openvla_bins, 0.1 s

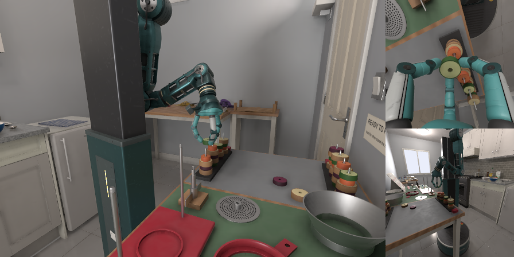R 58 40 748, 2 97 24, -22 -23 95, 36, tips 0 -26 152, 24 14 152, -22 13 152. Base. Camera 1231, -2 -97 -25

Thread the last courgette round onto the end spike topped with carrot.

126 129 130 128 128 128 37 128 128 128 128 128 128 128 128 128 128 128 128
